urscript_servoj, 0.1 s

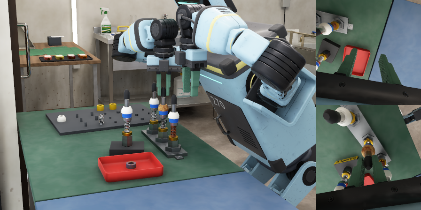R joints 131 12 -70 113 -72 106 -143, 348 -2 186, 0 0 -100, -93 37 0, 17. L joints 153 54 -84 124 125 -105 75, 354 227 242, 0 1 -100, 1 100 1, 46. Torso joints 352. Base. Camera 882 1385 531, -34 -91 -25, -94 35 1
servoj([2.2817, 0.2046, -1.2174, 1.9681, -1.2556, 1.8527, -2.4991]) # right
rq_move(216) # right
servoj([2.6756, 0.9400, -1.4590, 2.1594, 2.1759, -1.8398, 1.3132]) # left
rq_move(149) # left
set_torso([0.352])
set_base([0.000, 0.000, 0.0000])

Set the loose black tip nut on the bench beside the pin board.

servoj([2.2780, 0.1965, -1.2033, 1.9578, -1.2497, 1.8717, -2.7581]) # right
rq_move(255) # right
servoj([2.6798, 0.9387, -1.4565, 2.1564, 2.1797, -1.8433, 1.3138]) # left
set_torso([0.350])
